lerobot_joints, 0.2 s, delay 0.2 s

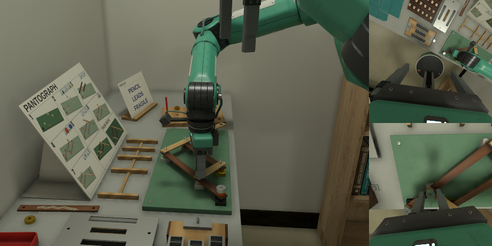R joints 66 37 -94 107 -115 78 -99, 499 -136 848, 0 0 -100, -14 -99 0, 31. L joints 91 26 -65 108 100 -114 85, 493 74 1237, 0 0 -100, 0 -100 0, 110. Torso joints 718. Base. Camera 723 698 1361, -20 -90 -40, -98 21 0
{"right_j1.pos": 65.6, "right_j2.pos": 37.2, "right_j3.pos": -93.7, "right_j4.pos": 107.0, "right_j5.pos": -114.6, "right_j6.pos": 78.3, "right_j7.pos": -99.1, "right_grip.pos": 28, "left_j1.pos": 91.3, "left_j2.pos": 25.8, "left_j3.pos": -65.0, "left_j4.pos": 108.3, "left_j5.pos": 99.7, "left_j6.pos": -113.9, "left_j7.pos": 84.8, "left_grip.pos": 100, "t1.pos": 717.7, "forward.pos": 0.0, "left.pos": 0.0, "turn_left.pos": 0.0}

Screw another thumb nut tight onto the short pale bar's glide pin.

{"right_j1.pos": 64.3, "right_j2.pos": 37.3, "right_j3.pos": -92.0, "right_j4.pos": 107.1, "right_j5.pos": -115.4, "right_j6.pos": 79.4, "right_j7.pos": -87.1, "right_grip.pos": 17, "left_j1.pos": 91.4, "left_j2.pos": 25.8, "left_j3.pos": -65.0, "left_j4.pos": 108.3, "left_j5.pos": 99.7, "left_j6.pos": -113.9, "left_j7.pos": 84.8, "left_grip.pos": 100, "t1.pos": 717.7, "forward.pos": 0.1, "left.pos": 0.0, "turn_left.pos": 0.0}
